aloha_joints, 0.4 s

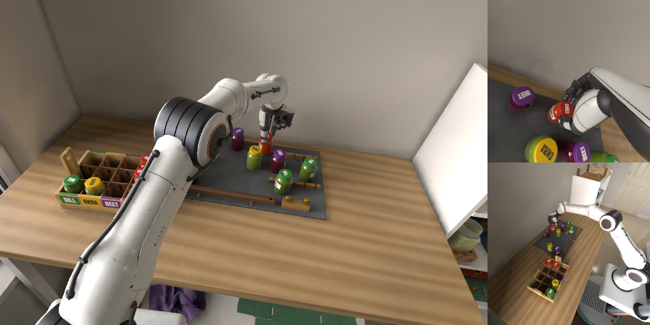R joints 21 50 59 -7 39 -15, 846 -268 97, 0 0 -100, 95 -31 0, 36, tips 21 35 177, 34 92 178, 9 93 178, -14 57 93, -30 56 83. Torso joints 521. Base. Camera -43 -206 743, 74 2 -67, 9 -99 7
[0.363, 0.876, 1.030, -0.122, 0.688, -0.258, 0.26, 0.021, 0.035, 0.177, 0.034, 0.092, 0.178, 0.009, 0.093, 0.178, -0.014, 0.057, 0.093, -0.030, 0.056, 0.083, 0.521, 0.000, 0.000, 0.000]

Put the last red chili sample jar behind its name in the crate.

[0.362, 0.870, 1.023, -0.128, 0.702, -0.259, 0.15, 0.023, 0.057, 0.172, 0.032, 0.080, 0.175, 0.008, 0.084, 0.175, -0.014, 0.058, 0.086, -0.029, 0.057, 0.078, 0.521, 0.000, 0.000, 0.000]
